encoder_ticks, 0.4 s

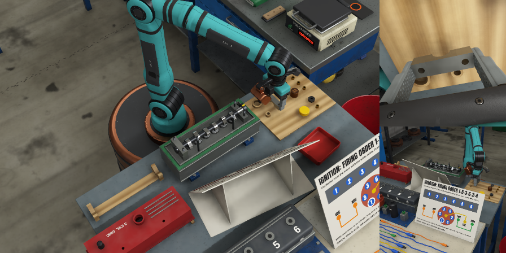R joints -26 -6 112 0 74 119, 533 232 57, 0 0 -100, 100 -5 0, 79. Camera 1324 -680 1553, -49 31 -81, 61 79 -7
1751,1979,3318,2050,2892,3403,79

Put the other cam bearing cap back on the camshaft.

1829,1935,3261,2050,2994,3325,69
